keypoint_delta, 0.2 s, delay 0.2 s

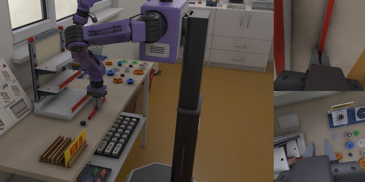R -337 448 1772, -28 96 9, 27 -1 96, 27. L -186 748 1434, 0 100 0, 97 0 -23, 9. Base. Camera 1521, 1 41 91, 100 -3 0

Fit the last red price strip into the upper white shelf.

R500500500500500500500500500 L496455501491500502509500498
